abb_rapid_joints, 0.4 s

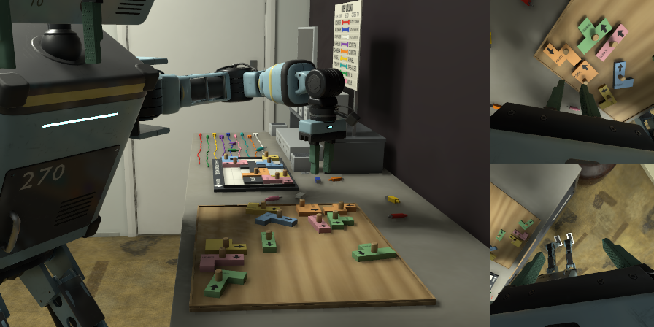R joints 13 146 47 97 144 -96 42, 411 -232 415, 0 0 -100, 0 -100 0, 110. L joints 120 88 -85 106 92 -95 -6, 411 519 117, 0 0 -100, -41 -91 0, 30. Torso joints 365. Base. Camera 950 -638 444, -53 81 -24, 83 55 0
T_ROB_R: MoveAbsJ [13.5,145.7,47.0,96.6,144.3,-96.1,41.9], vmax, fine, tool0;
T_ROB_R: g_MoveTo 110.0;
T_ROB_L: MoveAbsJ [119.8,88.3,-84.9,106.0,91.5,-94.9,-6.4], vmax, fine, tool0;
T_ROB_L: g_MoveTo 29.5;
Set_torso [365.3];
Set_base [0.0,0.0,0.0];

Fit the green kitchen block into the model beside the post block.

T_ROB_R: MoveAbsJ [13.4,145.6,47.1,96.6,144.3,-96.1,42.0], vmax, fine, tool0;
T_ROB_L: MoveAbsJ [124.5,70.2,-91.0,98.0,92.2,-92.9,-9.5], vmax, fine, tool0;
